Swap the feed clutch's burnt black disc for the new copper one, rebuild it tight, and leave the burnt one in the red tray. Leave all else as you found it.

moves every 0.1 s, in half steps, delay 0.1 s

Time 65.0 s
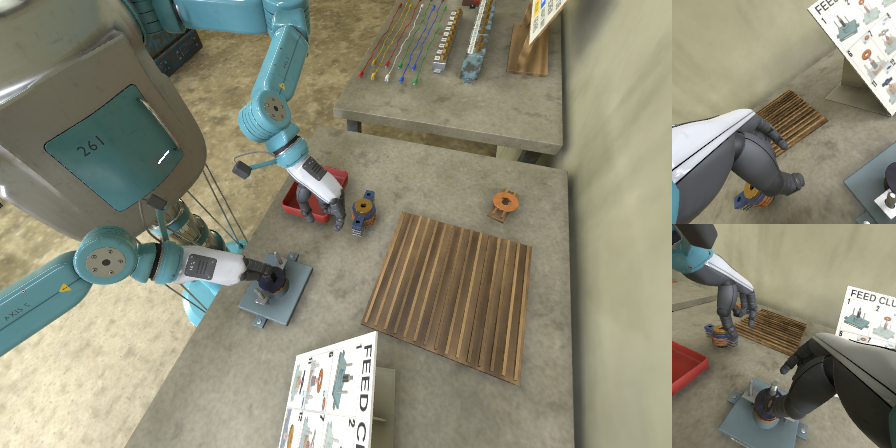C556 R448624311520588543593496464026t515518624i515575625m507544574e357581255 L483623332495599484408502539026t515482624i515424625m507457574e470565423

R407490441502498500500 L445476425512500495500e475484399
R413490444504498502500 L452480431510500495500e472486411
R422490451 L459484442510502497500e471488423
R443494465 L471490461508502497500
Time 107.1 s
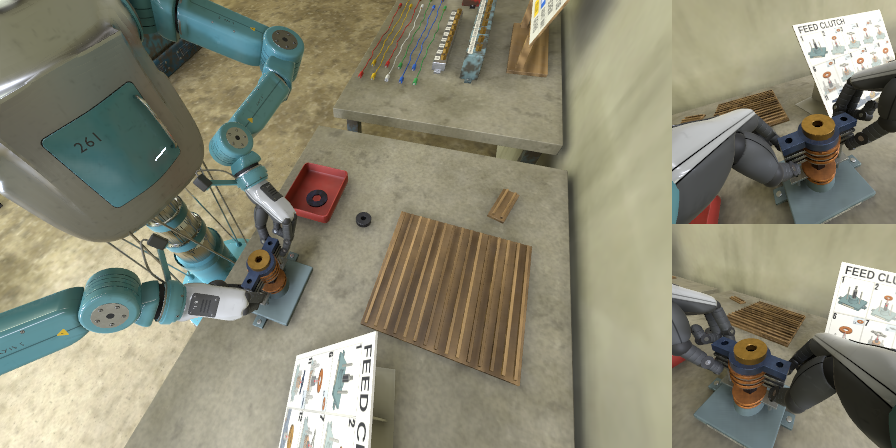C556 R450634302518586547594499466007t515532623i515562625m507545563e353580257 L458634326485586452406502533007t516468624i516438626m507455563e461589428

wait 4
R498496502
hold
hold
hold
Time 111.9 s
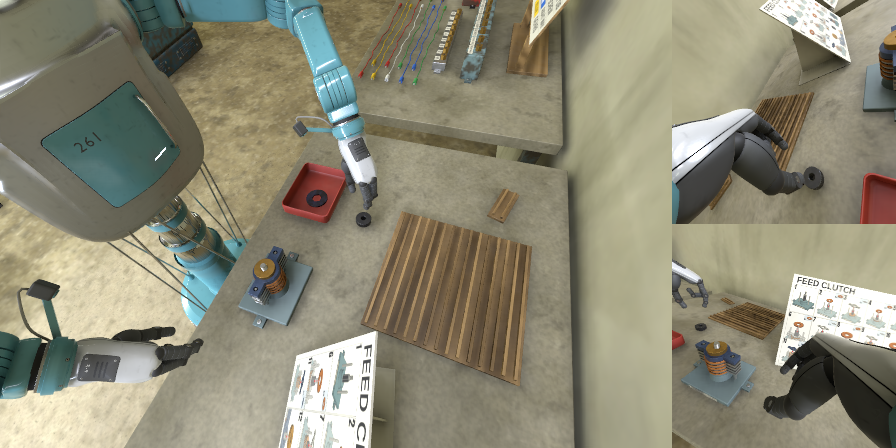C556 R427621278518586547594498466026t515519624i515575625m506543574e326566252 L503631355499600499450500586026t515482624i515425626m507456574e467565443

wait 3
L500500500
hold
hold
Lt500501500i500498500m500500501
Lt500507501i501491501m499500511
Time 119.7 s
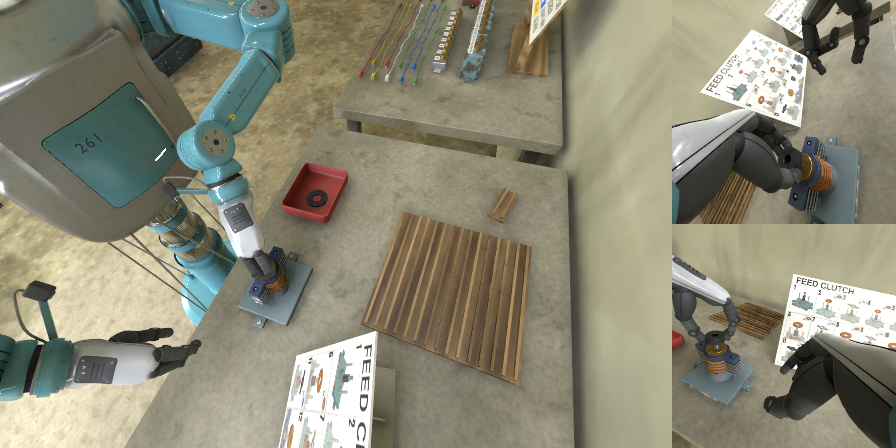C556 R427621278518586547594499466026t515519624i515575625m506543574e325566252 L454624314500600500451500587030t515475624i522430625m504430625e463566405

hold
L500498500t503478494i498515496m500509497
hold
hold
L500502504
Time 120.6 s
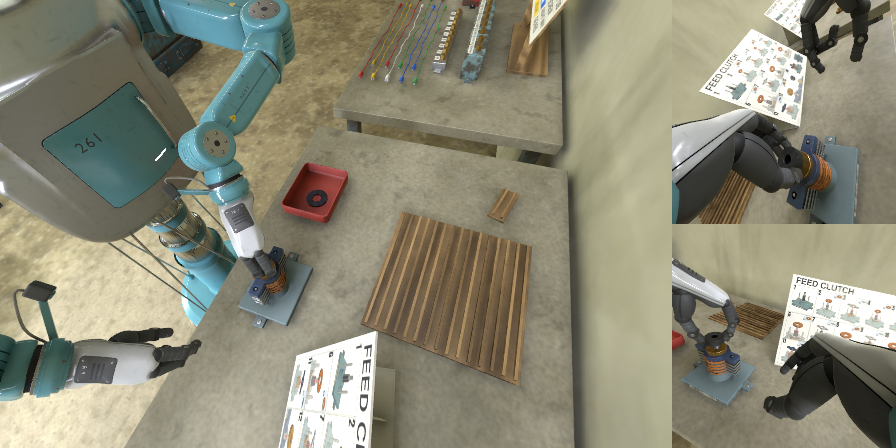C556 R427621278518586547594499466026t515519624i515575625m506543574e325566252 L454625314500600500451500587030t516475624i521430625m504431625e463566405

L500504502502568500500e508478519
L500504502500584500500
L500502502500582500500
L500502502500578500500
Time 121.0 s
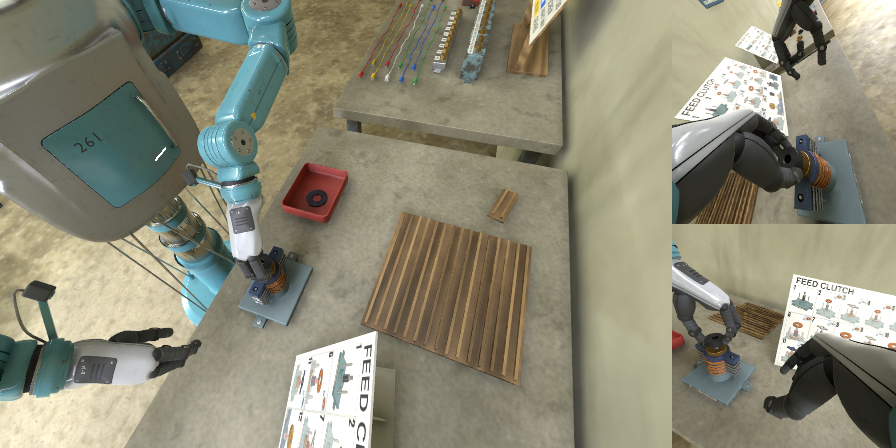C556 R427621278518586547594498466026t515519624i515575625m506543574e325565252 L454625314501600501488499599030t516475624i521430625m504431625e464564408

L500502500502580500500
L500502500502584500500
L500502500500586500500t500478493e470548449
L500498500498562502500
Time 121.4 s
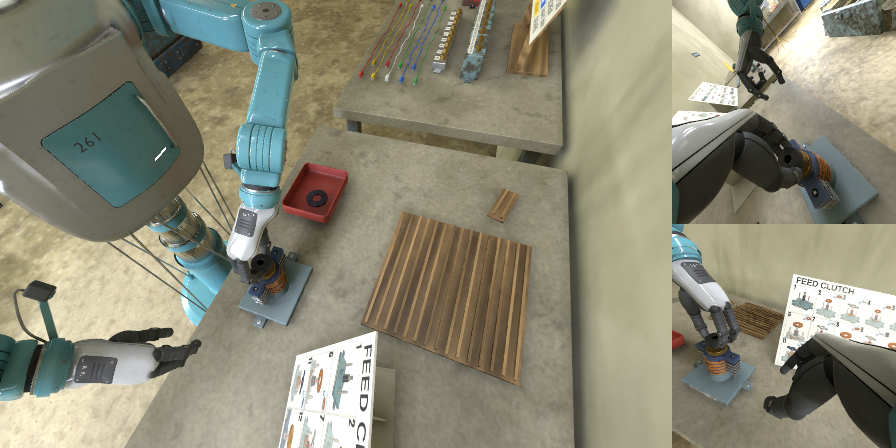C556 R427621278518586547594499466026t515519624i515575625m506543574e325565252 L454625314501600501544499590030t517475624i521430625m504431625e462568405

L500492502
L498492500500506498500
hold
hold
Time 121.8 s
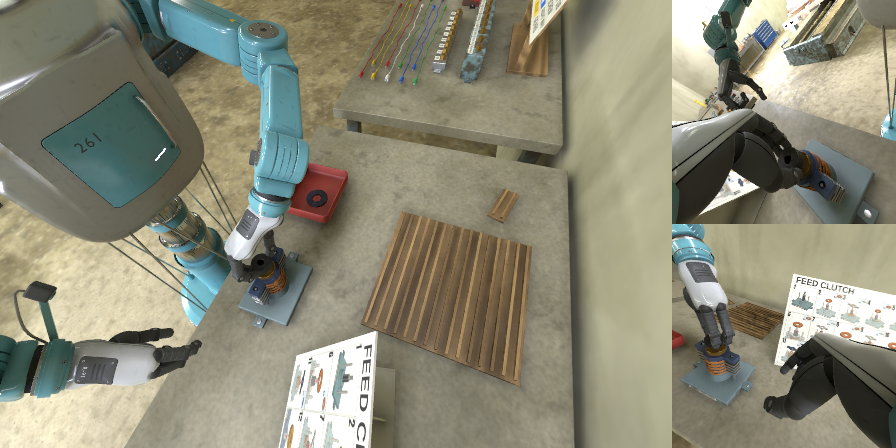C556 R427621278518586547594499466026t515519624i515575625m506543574e325565252 L454625314500600500566500575030t516476624i521430625m504431625e459573400

L500498500t500486497i499509498m501505498
L500500500t500498500i500502500m500501500
Lt500501500i500499500m500499500
L500502500t500501500i500498500m500498500
Lt500501500i500498500m500498500
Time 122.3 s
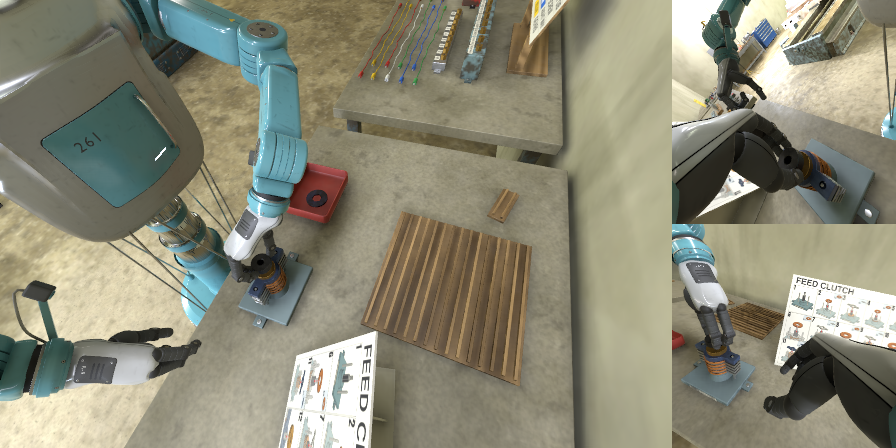C556 R427621278518586547594499466026t515519624i515575625m506543574e325565252 L454625314501600500566500575034t516478625i521429625m504430625e459573400

Lt500502500i500497500m500497500
Lt500507500i500493500m500493500
L498500496t499510500i500491500m500490500
L494500473500494500500t499508500
L490500451500486500500t500504500
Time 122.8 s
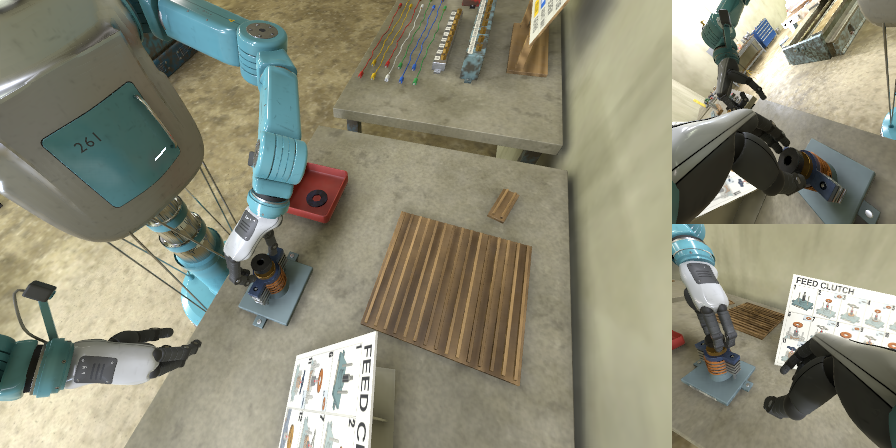C556 R427621278518586547594499466026t515519624i515575625m506543574e325565252 L454625313501600500566500575050t515486625i521421626m503421626e459573399

L489500447500482500500
L488500457500482500500m501500500
L481500466500482500500t501490500
L472500475500482502500t504487500
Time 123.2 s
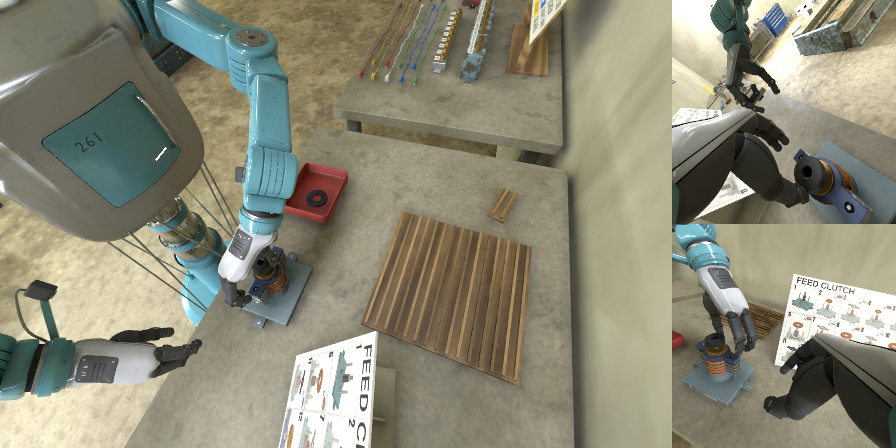C556 R428621278518586547594499466026t515519624i515575625m506543574e325565252 L453625305501600501556499583064t511497624i521419626m504419626e455572392

L467498489500482502500t507486500
L468500503500480500500t512488500
L476502520500480500500t513495500
L486500527500480500500t511501501
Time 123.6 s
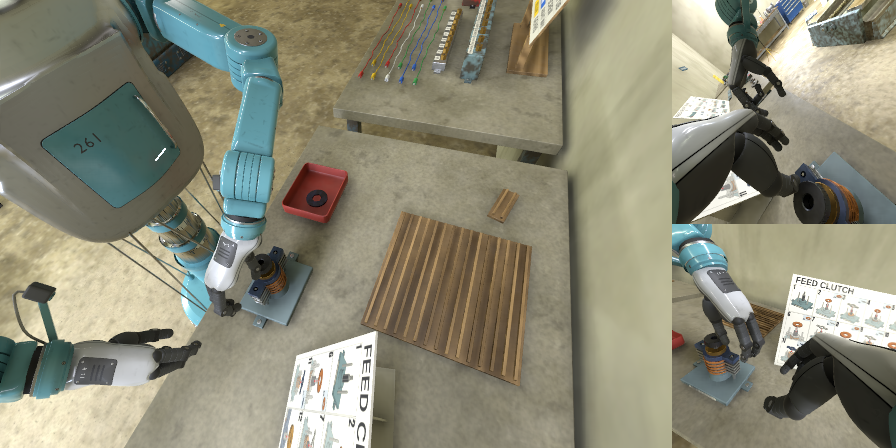C556 R427621278518586547594499466026t515519624i515575625m506543574e325565252 L447625302501600501546499589046t512479623i521419626m504419626e455572392

L501502530500480502500t506504501
L513502529500480502500t503507501
L524502524500482500500t500508501e517490532
L535502517500482500500t496509501e514486525
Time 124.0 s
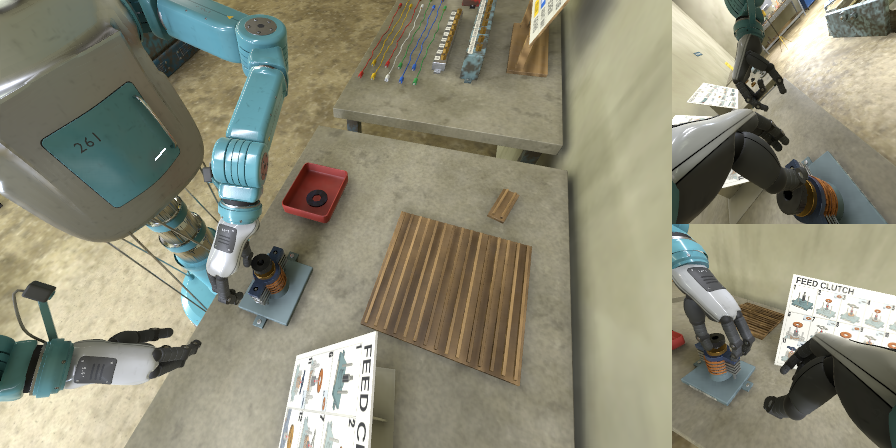C556 R427621278518586547594498466026t515519624i515575625m506543574e325565252 L447625308500600500533500594046t523480624i521419626m504419626e460571400

L540502506500482500500t494509501e507492513
L541502494500482500500t492507500
L538502481500482498500t491504500
L529502470500482500500t489497500
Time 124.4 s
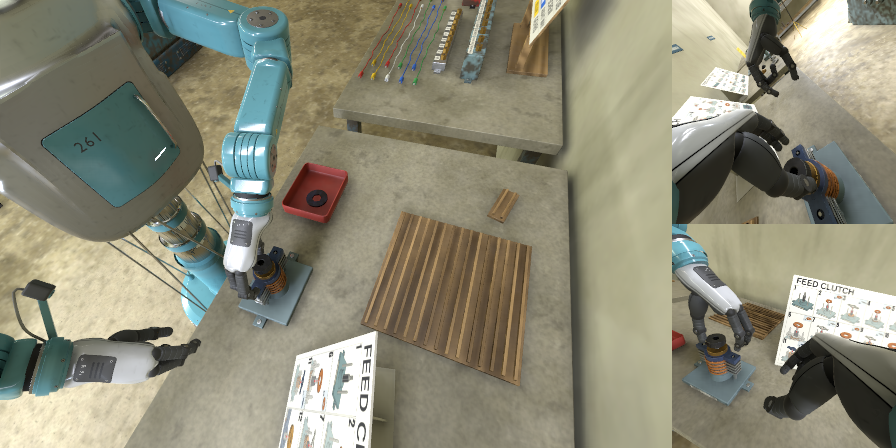C556 R427620278518586547594498466026t515519624i515575625m506543574e325565252 L454625309500600501520499598063t525496624i521419626m504419626e461569403

L513500465498482500500t488491500
L499500464498482500500t491486500
L485500470498484500500t497484500
L476500480500482500500t503485500
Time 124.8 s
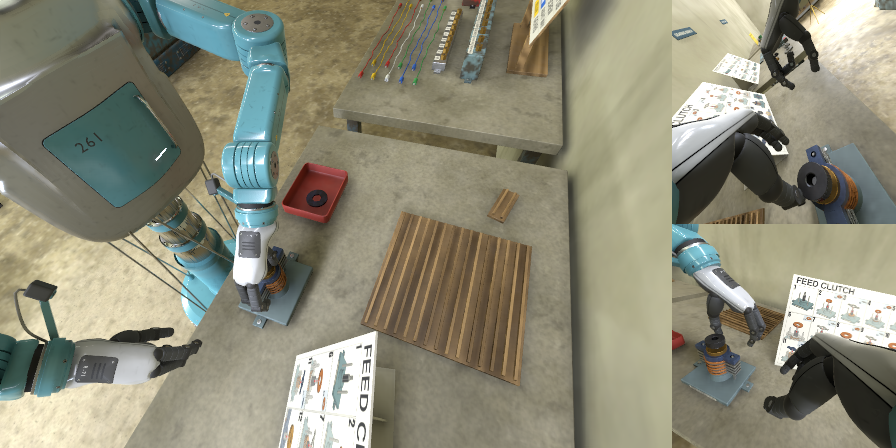C556 R428621278518586547594499466026t515519624i515575625m506543574e325565252 L457626303500600501507499600061t506495623i521419626m504419626e459569398

L470500493500482500500t508489500
L470500503500482500500t511494501
L474502518500480500500t512501502
L485502529500480500500t511506502e512486519
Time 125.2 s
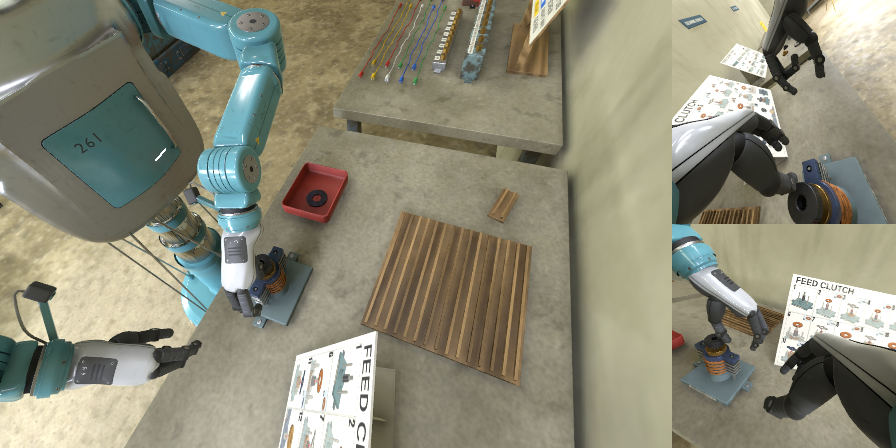C556 R427621278518586547594499466026t515519624i515575625m506543574e325565252 L452625301500600501496499600043t510476623i521419626m504419626e459567396

L501504534500480500500t508510502
L513504535500480500500t505515502
L527506531500482500500t499516501
L536506523502482500500t495515500
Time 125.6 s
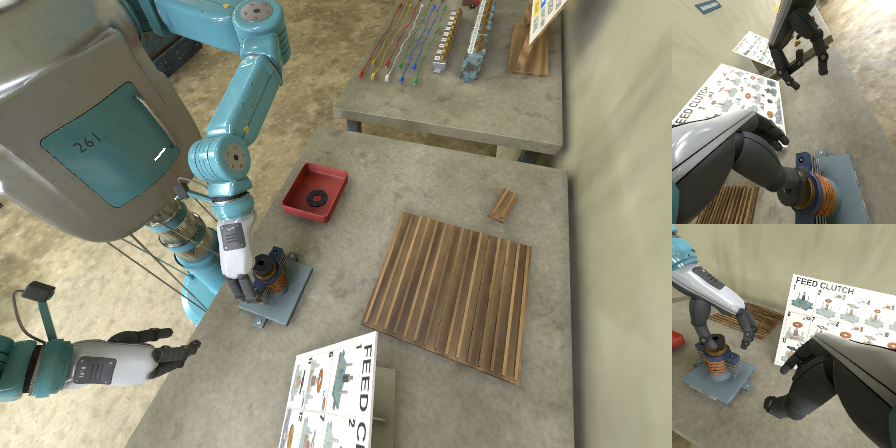C556 R427621278518586547594498466026t515519624i515575625m506543574e325565252 L452625307500600500482500598047t524481624i521419626m504419626e461565401

L541504512502482500500t493511500
L544502498500482500500t489504500
L537502485500482500500
L526500476500482498500t490491500
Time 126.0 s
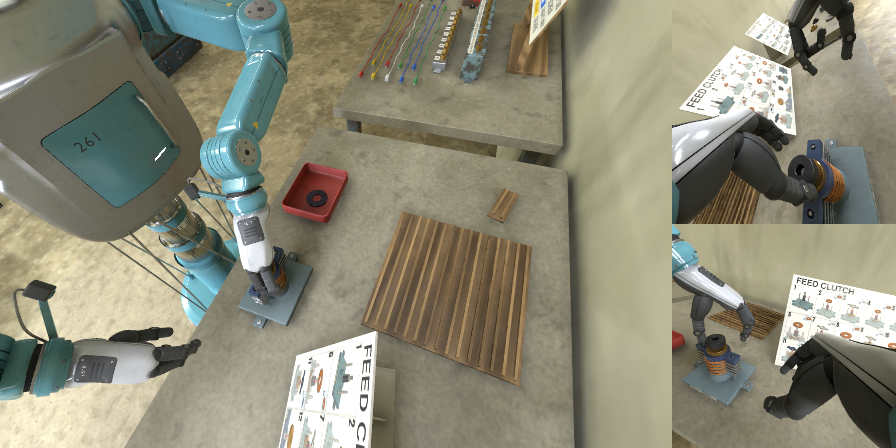C556 R427621278518586547594498466026t515519624i515575625m506543574e325565252 L459626309499600501469499595067t520501624i521419626m504419626e462566403

L513500469500482498500t493487500
L499500468498482500500t498485500
L484498472498482500500t504485500
L474500482500480500500t509488501
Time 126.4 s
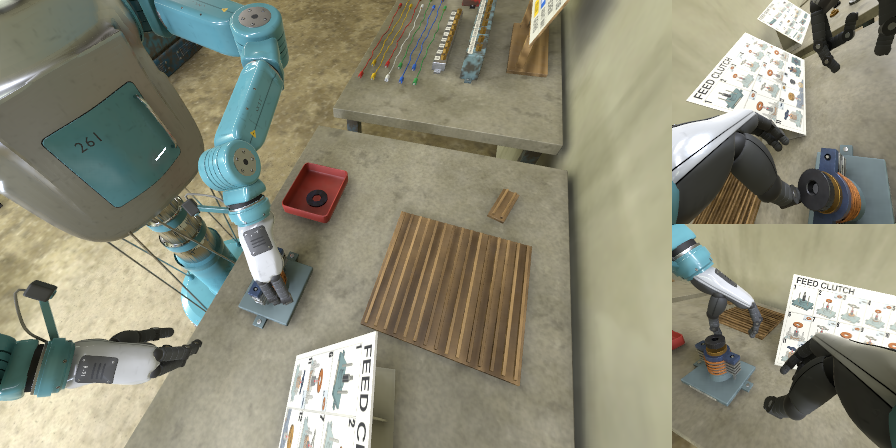C556 R428621278518586547594499466026t515519624i515575625m506543574e325565252 L462626304500600500457500590058t504491623i521419626m504419626e460566398

L466500493500480502500t513493501e492494481
L465502507500482502500t513501501
L474502522500482500500t512507502
L485504533500480500500t507512502
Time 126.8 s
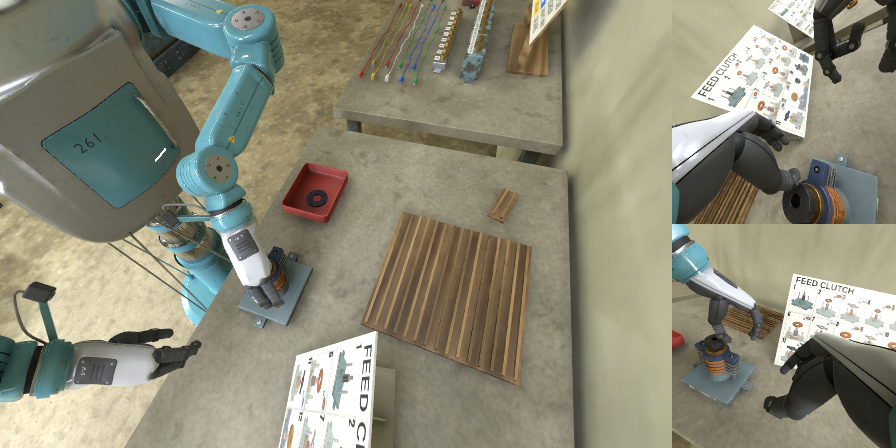C556 R427621278518586547594499466026t515519624i515575625m506543574e325565252 L457626303500600500446500584040t516474622i521419626m504419626e458565395

L501506538502480500500t502515502
L513506537502480500500t497516501
L525506532502482500500t494514501
L536504525502482498500t493509500
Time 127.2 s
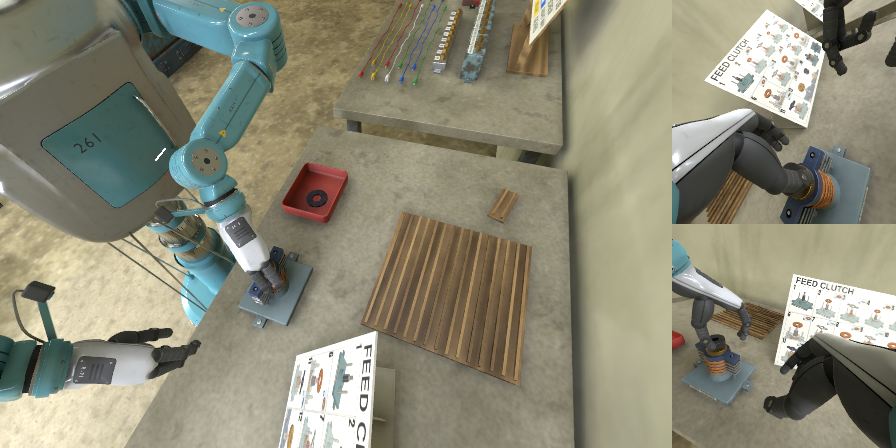C556 R427621278518586547594498466026t515519624i515575625m506543574e325565252 L456626309499600500435500576055t526489624i521419626m504419626e460566398

L541502514500482498500t492502500
L540502502500482500500t490496500
L535502489500482500500t490490500
L528500478500482498500t492486500
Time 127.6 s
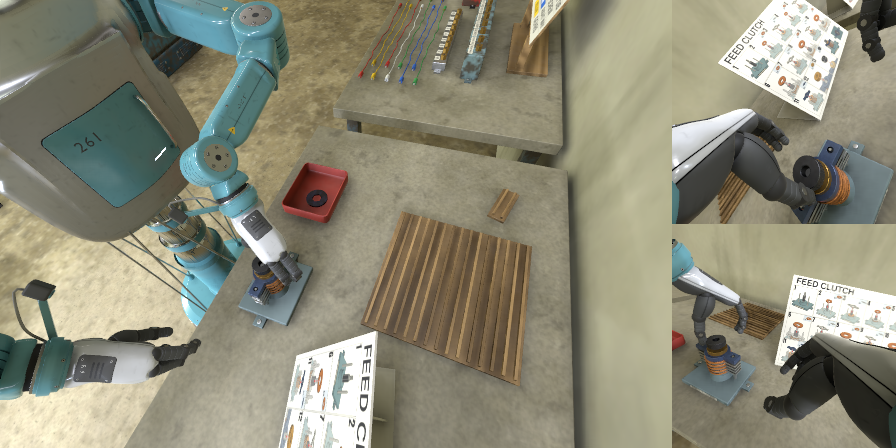C556 R427620278518586547594498466026t515519624i515575625m506543574e325565252 L463626312499600500426499567068t515502624i521419626m504419626e460566400

L514500481500488498500t499484500
Lt504485500
Lt507489500
L498500498t508493500
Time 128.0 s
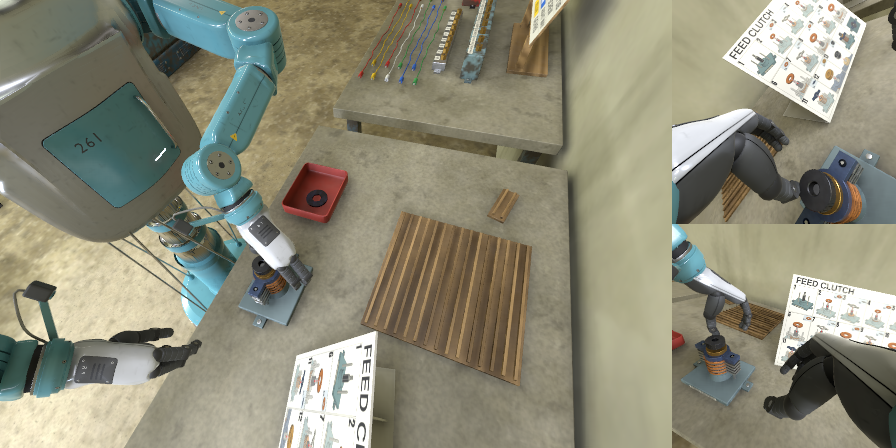C556 R427621278518586547594499466026t515519624i515575625m506543574e325565252 L466626309500600500422500562052t507486623i521419626m504419626e459567396

Lt509497501
L497500494500494500500t508500501
L493500485500484500500t508503501e486496475
L488502481500474502500t507505501e479498464
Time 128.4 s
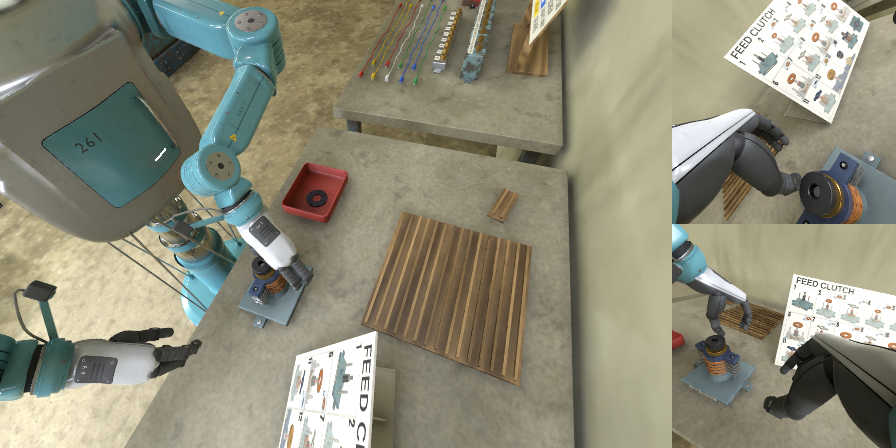C556 R427621278518586547594499466026t515519624i515575625m506543574e325565252 L466626309500600500420500560046t512480624i521419626m504419626e458567396

L479502484500472502500t507507501
L472504495500472500500t506509501
L469504507500472500500t504511501
L470504517502472500500t501513501
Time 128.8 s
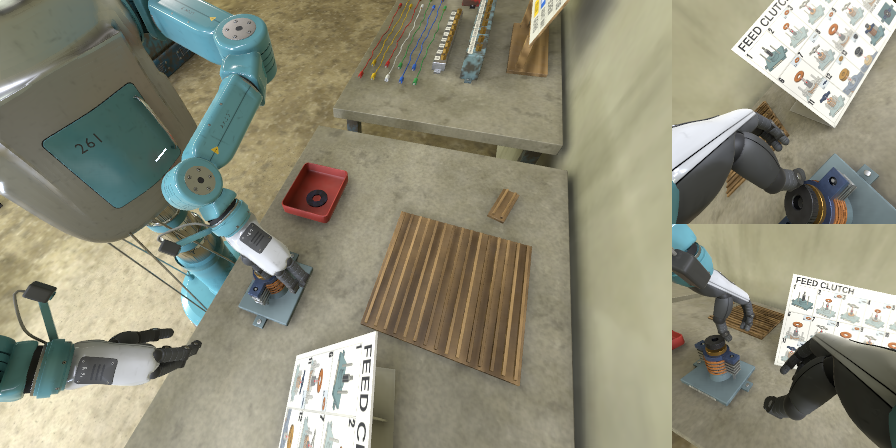C556 R427621278518586547594499466026t515519624i515575625m506543574e325566252 L463626306500600500410500543045t521478624i521419626m504419626e455566389

L477504528502472500500t497515501
L487504537502472500500t494513500
L496504542502472500500t492509500
L508502541502472500500t491504499
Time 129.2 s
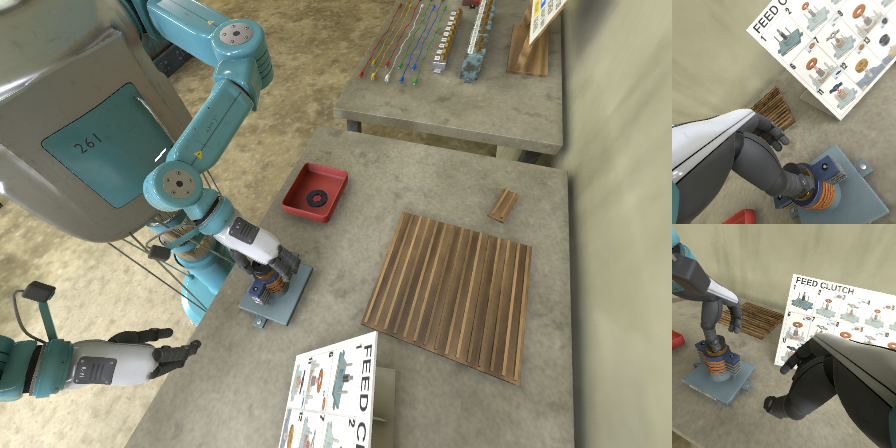C556 R427621278518586547594499466026t515519624i515575625m506543574e325566252 L459627311499600500403500524060t523493625i521419626m504419626e453568388

L519500536500472500500t491499500
L517500538500472500500t493495500e509494513
L502500546502472500500t495492500e509500515
L480500522502478500500t499492500e496504498
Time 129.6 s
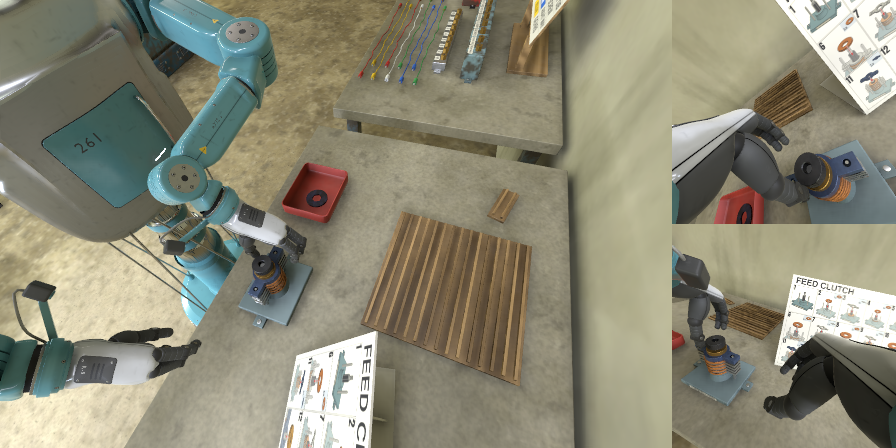C556 R427621278518586547594499466026t515519624i515575625m506543574e325565252 L461627319500600500400500504061t513495624i521419626m504419626e455568391

L457502468t502495500e468504457
L455500444t503497500
L473500463t503498500
hold
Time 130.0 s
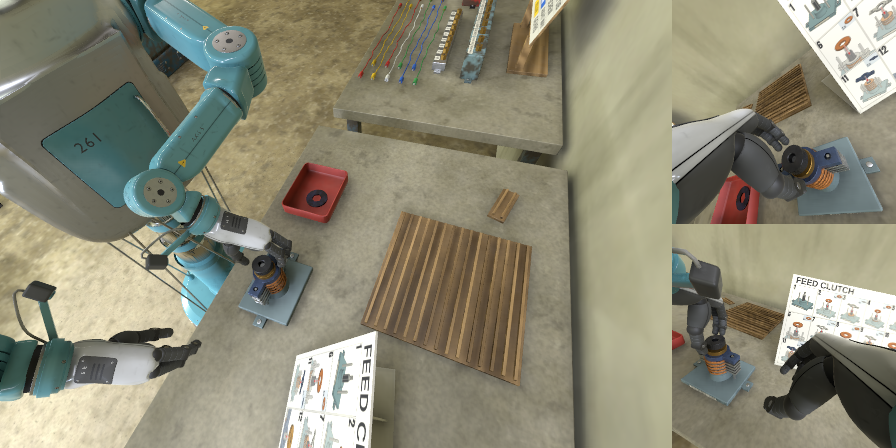C556 R427621278518586547594499466026t515519624i515575625m506543574e325565252 L454627315499600500400499497055t514489624i521419626m504419626e450569384

L502500502
hold
Lt500497500i500503500m500503500
Lt500495500i500505500m500505500
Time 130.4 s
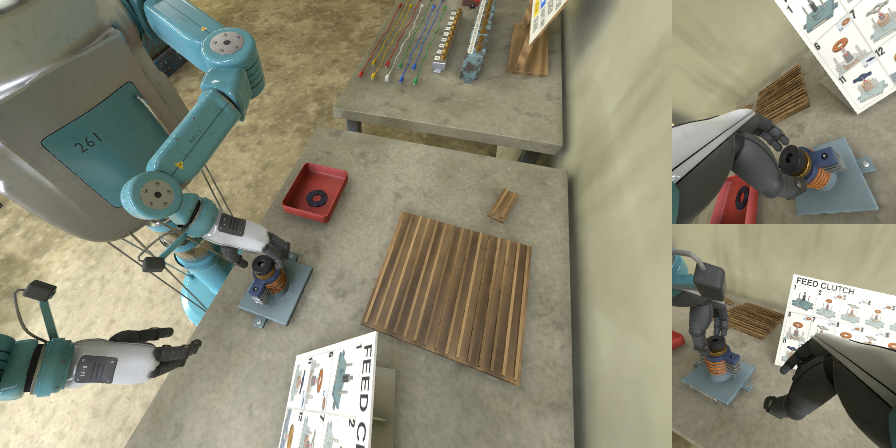C556 R427621278518586547594499466026t515519624i515575625m506543574e325565252 L454627314499600500400499497054t515488624i521419626m504419626e449569383

L500502500t500495500i500505500m500505500
Lt500496500i500505500m500505500
L500502500t500496500i500505500m500505500
Lt500496500i500505500m500505500
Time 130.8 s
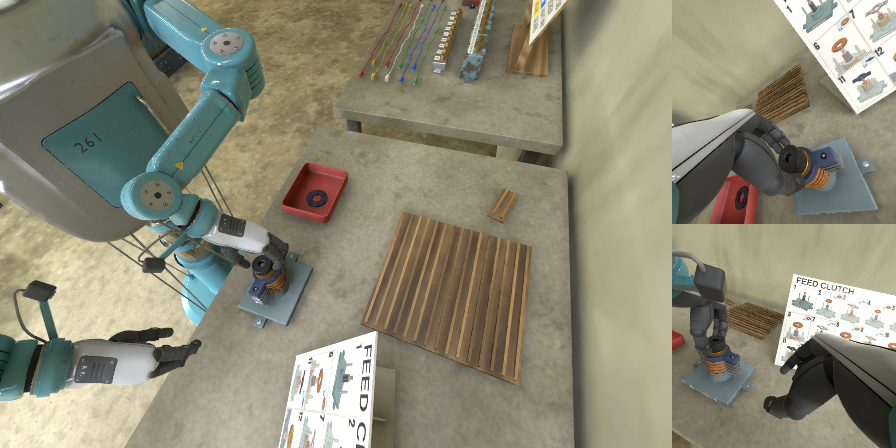C556 R427621278518586547594499466026t515519624i515575625m506543574e325565252 L454627314499600500400499497043t515483624i521425626m504425626e449569383

Lt500496500i500506500m500505500
Lt500496500i500501500m500505500
Lt500496500m500505500
Lt500496500m500506500
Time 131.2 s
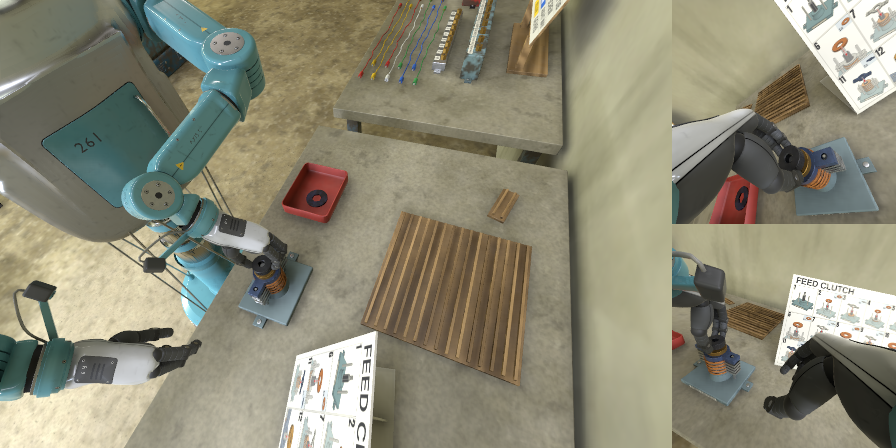C556 R427621278518586547594499466026t515519624i515575625m506543574e325565252 L454627314499600500400499497034t515478624i521427626m504431626e449569383

Lt500495499i500506499m500502499
Lt501483496i499515497m500506497
L498500500500506500500t502472491i499521494m500510495
L498500500500538500500t503469489i499522493m500511495e522504528
L500500500500572500500t503469489i499523493m500512496e539508556
L500500500498590500500t502473491i499521494
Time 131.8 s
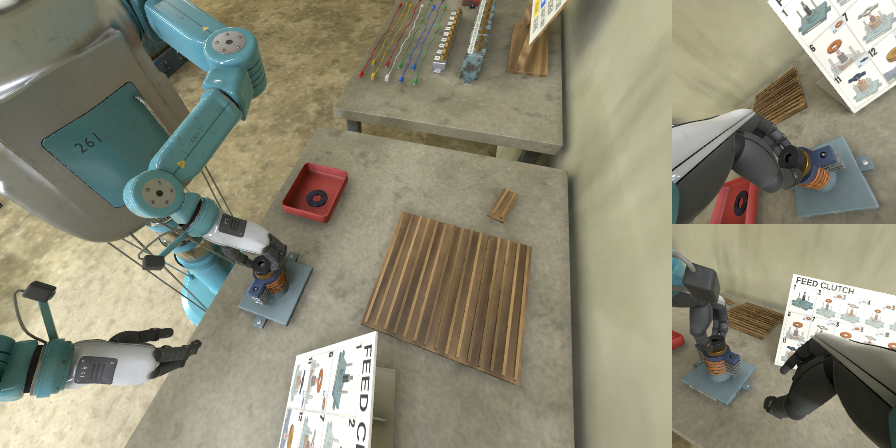C556 R427621278518586547594499466026t515519624i515575625m506543574e325565252 L454627314500600501400500508030t515475624i521429625m504432625e451569386

L498500500500594500500t501479494i499517495m501509497
L498500500500596500500
L498500500500596502500t501476493i500519495m501510497e532484563
L496500500500596502500t502472491i500521494m501511496
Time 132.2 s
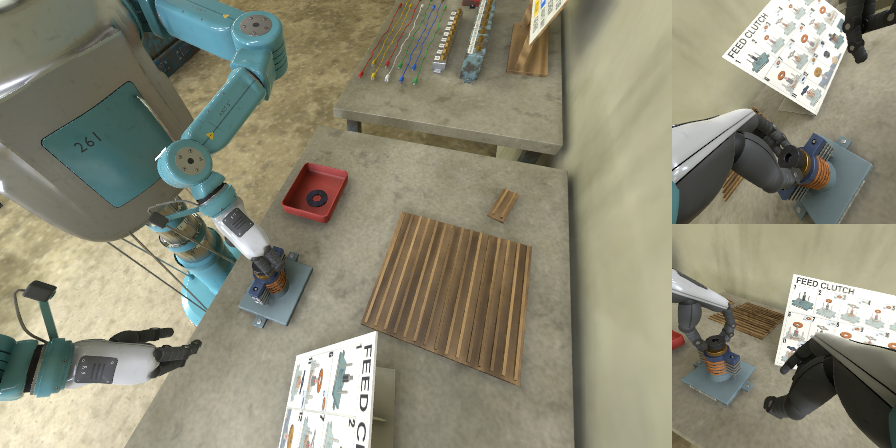C556 R427621278518586547594499466026t515519624i515575625m506543574e325565252 L454627314500600501426500567030t516476624i521429625m504432625e460569400

L496500500500590500500t502469489i499523493m501512496
L496500500500558500500t502470489
hold
hold
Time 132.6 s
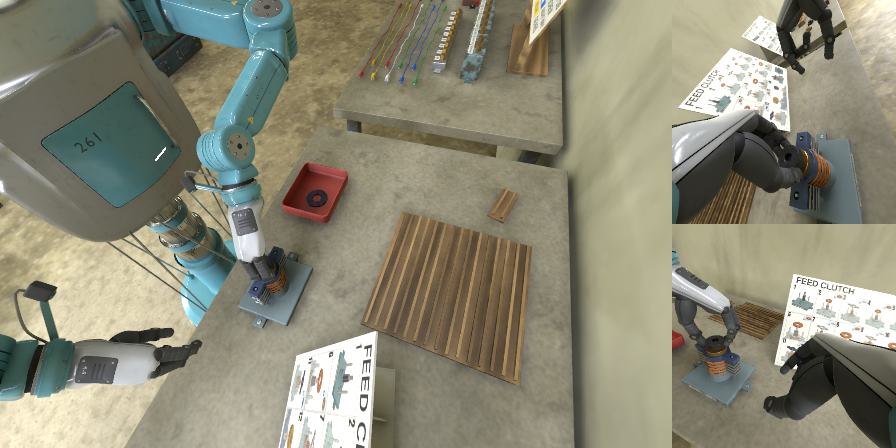C556 R428621278518586547594499466026t515519624i515575625m506543574e325565252 L455627314501600501475500597029t516475624i521429626m504432625e464566408

L496500500500500502500
hold
hold
L494500501502530500500e502482498
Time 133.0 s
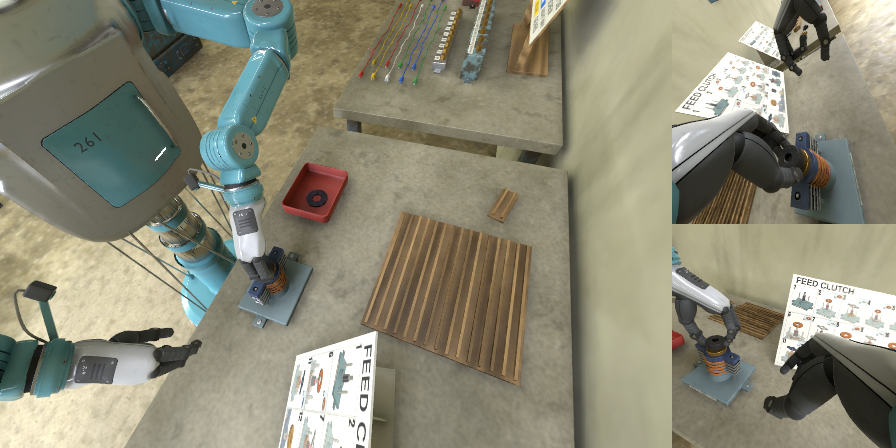C556 R427621278518586547594499466026t515519624i515575625m506543574e325565252 L455627314500600500477500597029t516475624i520429626m504432626e464566408

L496500502502560500500
L496500500502574500500
L496500500500576500500t500470489i500524492m501512495
L496500502500576502500
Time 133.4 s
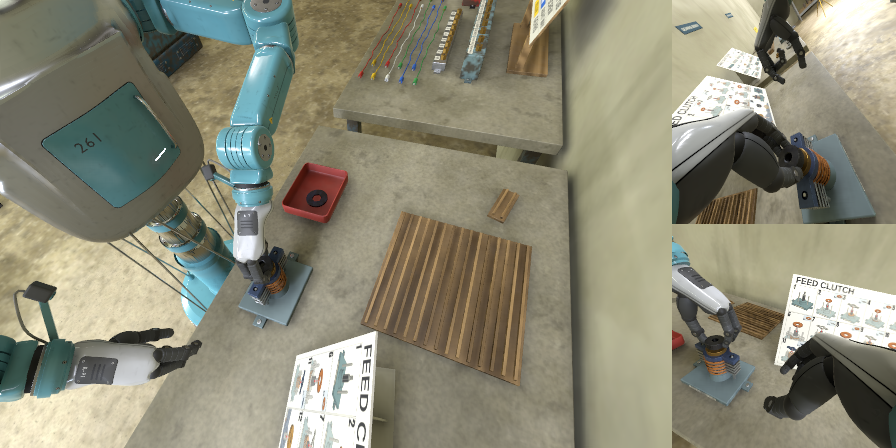C556 R427621278518586547594499466026t515519624i515575625m506543574e325565252 L455627314501600501509499600029t517475624i520429626m504433626e464565408

L494500501500552502500
L494500501502524502500
Lt498470489
hold
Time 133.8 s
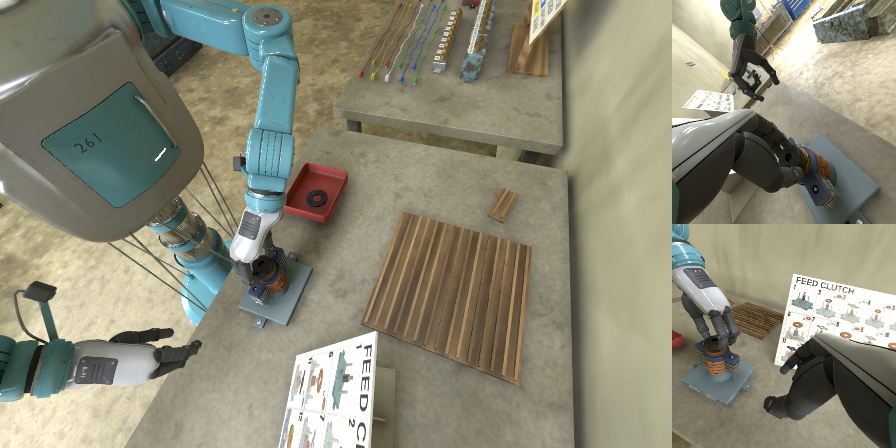C556 R427621278518586547594499466026t515519624i515575625m506543574e325565252 L455627314501600500544500590029t517475624i521429626m504433625e462569405

hold
Lt498483496i500513497m500506498
L494498503t500498500i500501500m500501500
Lt500501500i500499500m500499500
Lt500501500i500498500m501498500
Lt500501500i500498500m501498500
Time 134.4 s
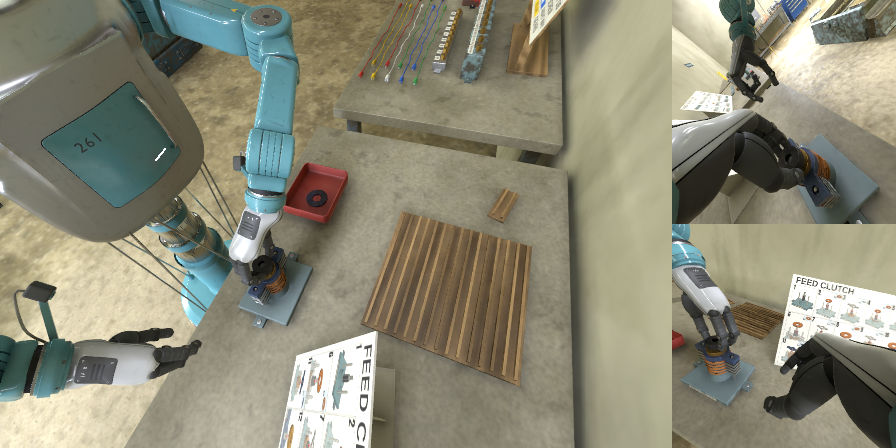C556 R427621278518586547594499466026t515519624i515575625m506543574e325565252 L454627314501600500544500590033t517477625i521428626m503431626e462569405

L498498502t500502500i500498500m500498500
L498490500t500507500i500493500m500492499
L498478500t499512500i500488500m500485499
L498456504500496500500t499516500i500485500m500482499
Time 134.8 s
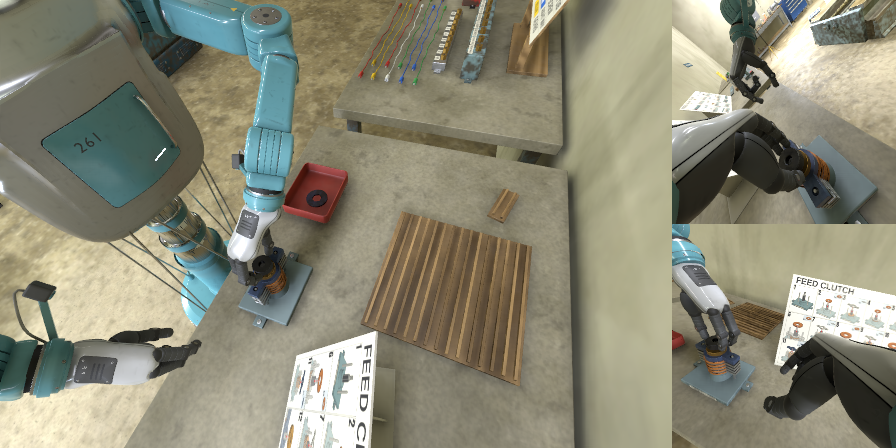C556 R427621278518586547594499466026t515519624i515575625m506543574e325565252 L454626314500600500545500589043t517482625i521423626m504425626e462569405

L499442508500490500500t499514500i500488500e512458519
L496444520500476500500i500494500
L489458533500462500500
L484472545500450500500
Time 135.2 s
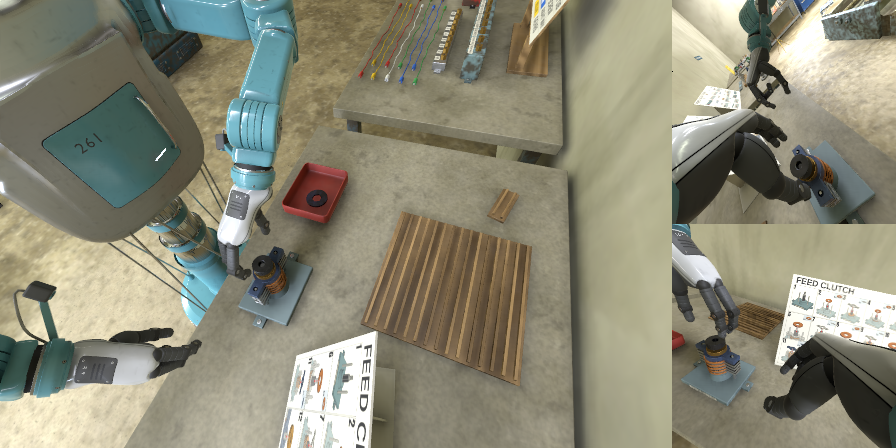C556 R427621278518586547594499466026t515519624i515575625m506543574e325566252 L453615317500600500534499594073t516497625i521409626m504409625e465562409

L481482551500442500500
L481486553500438502500
L481484555500438502500t500499500
L481484555500438502500
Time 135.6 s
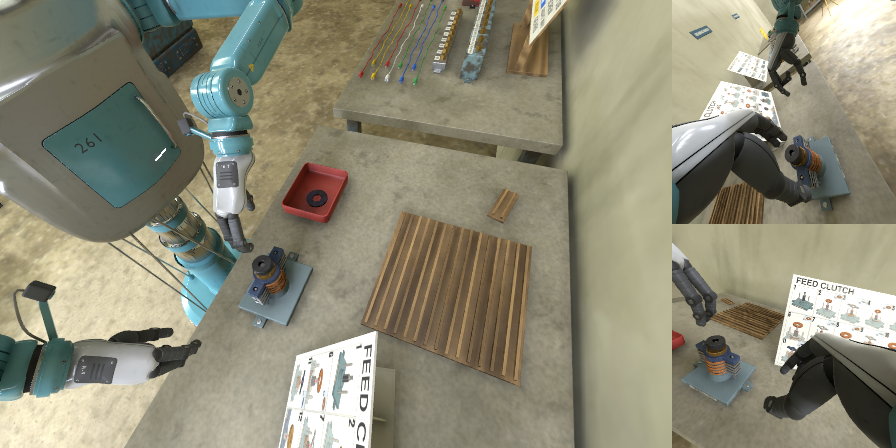C556 R427621278518586547594498466026t515519624i515575625m506543574e325566252 L450611328501600500493500600074t515498625i521409626m504409625e467552420

L481486553500436502500
L481486551500436502500
L481486551500438500500
L484486549500444500500e497484492
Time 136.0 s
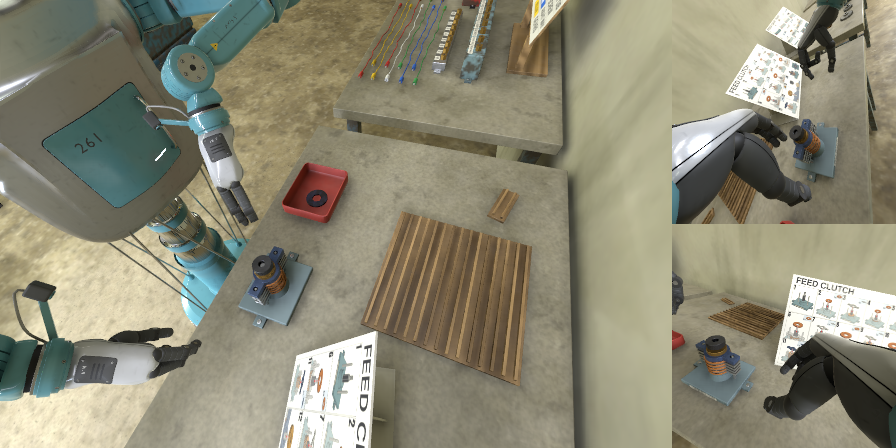C556 R427621278518586547594499466026t515519624i515575625m506543574e325566252 L446608339500600500451500587073t515497625i521409626m504409625e468550425

L486488543502450500500
L489492531502462502500
L492496519502476502500
hold
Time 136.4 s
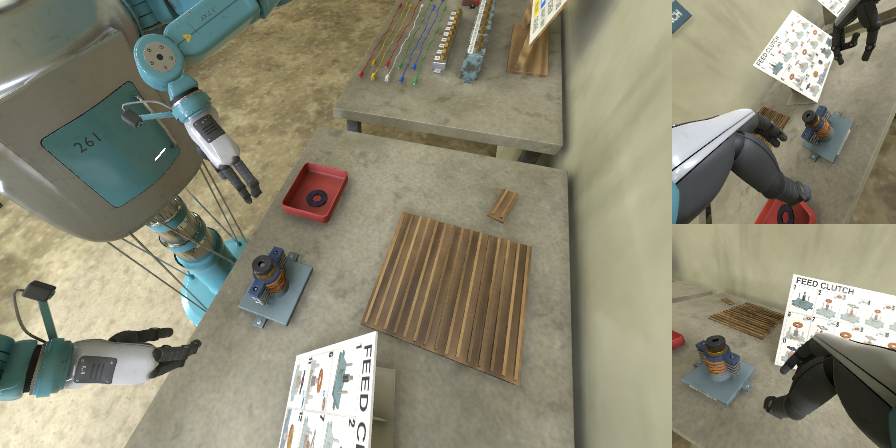C556 R427621278518586547594499466026t515519624i515575625m506543574e325565252 L443606347500600500426500567073t515497625i521409626m504409625e467547423

hold
L498500500500500500500
hold
L500500500
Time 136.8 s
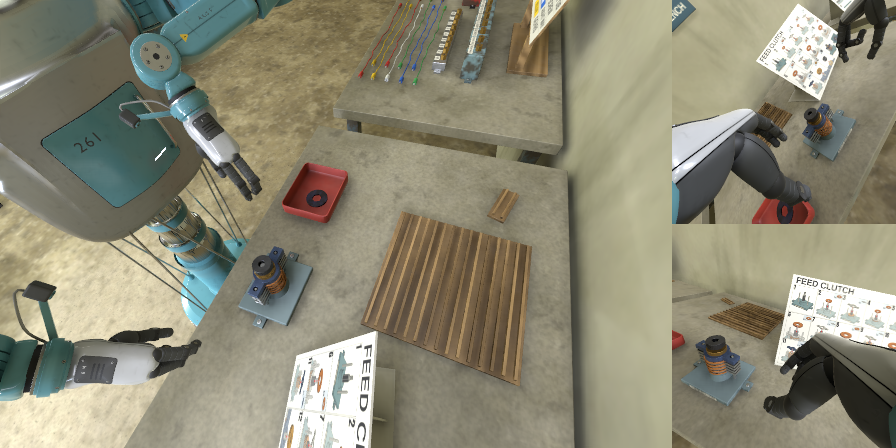C556 R427621278518586547594499466026t515519624i515575625m506543574e325565252 L443606348500600500424500565073t515497625i521409626m504409625e467547423

hold
hold
hold
hold
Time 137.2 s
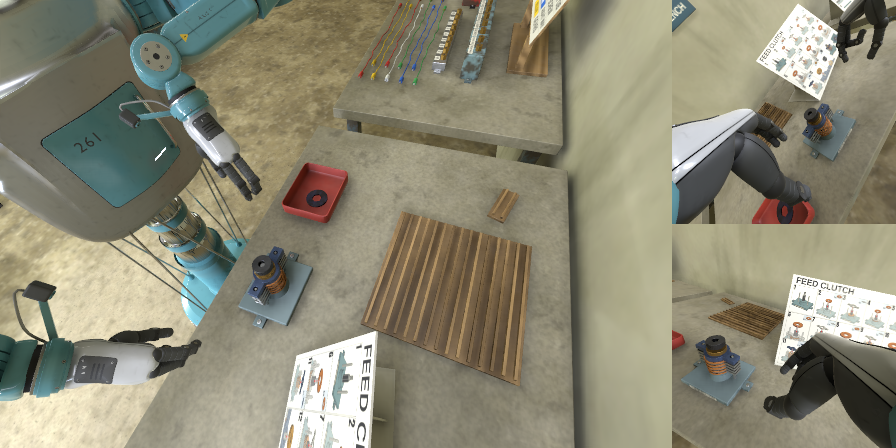C556 R427621278518586547594499466026t515519624i515575625m506543574e325565252 L443606348500600500424500565073t515497625i521409626m504409625e467547423

hold
hold
hold
hold
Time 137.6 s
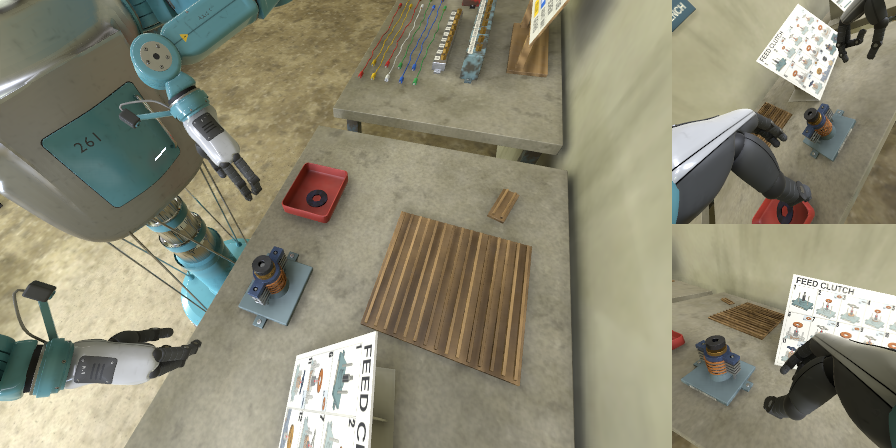C556 R427621278518586547594499466026t515519624i515575625m506543574e325565252 L443606347500600500424500565073t515497625i521409626m504409625e467547423

done
